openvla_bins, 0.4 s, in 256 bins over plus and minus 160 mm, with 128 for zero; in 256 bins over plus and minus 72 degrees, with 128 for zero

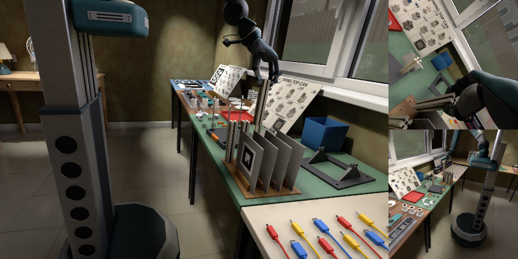R 236 -155 680, 3 99 10, 97 -5 25, 18, tips 15 30 124, 24 63 125, 7 64 125. Base. Camera 1095, 5 -93 -36

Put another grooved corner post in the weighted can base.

139 69 155 128 117 124 9 128 128 128 128 127 128 128 128 128 128 128 128
